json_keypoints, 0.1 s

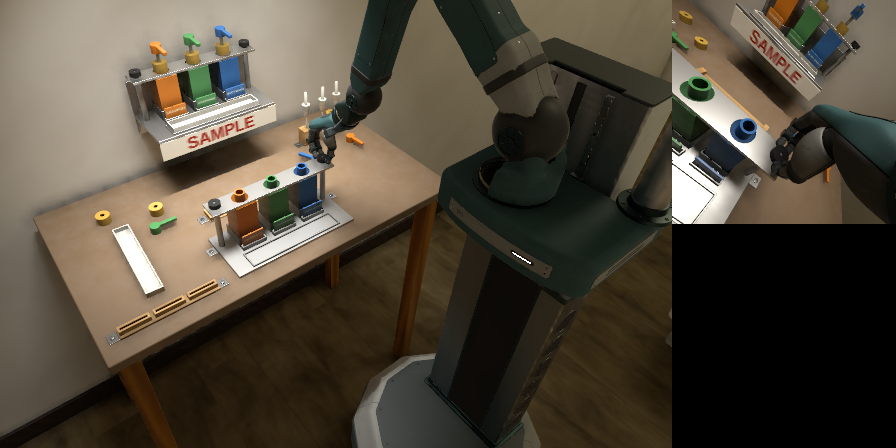R 116 -479 981, 3 0 -100, 4 -100 0, 18, tips 10 31 124, 21 65 124, 3 63 125. Base. Camera 738 371 1720, -46 -58 -67, -79 61 2
{"arm": {"points": [112.3, -479.1, 1101.0, 115.5, -459.6, 981.1, 117.0, -497.9, 981.1], "thumb": [9.9, 30.9, 123.6], "index": [21.2, 65.4, 123.6], "middle": [3.5, 63.0, 125.1]}, "base": [0.0, 0.0, 0.000]}

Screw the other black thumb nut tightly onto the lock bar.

{"arm": {"points": [96.9, -477.7, 1100.6, 117.0, -468.9, 982.0, 113.9, -491.6, 982.0], "thumb": [18.4, 55.6, 114.7], "index": [20.8, 61.3, 122.5], "middle": [4.3, 50.3, 120.2]}}
